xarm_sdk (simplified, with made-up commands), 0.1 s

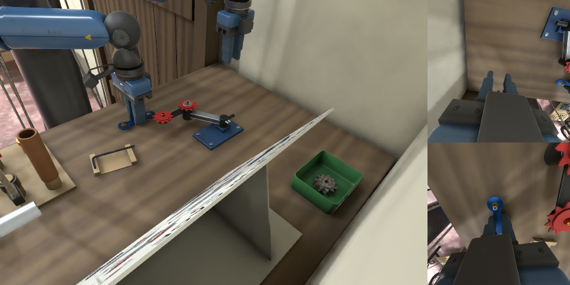R 279 74 832, 0 0 -100, 100 2 0, 17. L 320 372 935, 0 0 -100, 0 -100 0, 26. Base. Camera 808 -184 1276, -51 53 -68, 68 73 6
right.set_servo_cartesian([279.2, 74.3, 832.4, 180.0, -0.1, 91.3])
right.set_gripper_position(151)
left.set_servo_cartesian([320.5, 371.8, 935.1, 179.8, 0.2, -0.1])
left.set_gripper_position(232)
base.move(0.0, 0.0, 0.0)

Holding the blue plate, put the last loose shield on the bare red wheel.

right.set_servo_cartesian([279.3, 74.3, 837.7, 180.0, -0.1, 91.3])
right.set_gripper_position(0)
base.move(0.1, 0.1, 0.0)
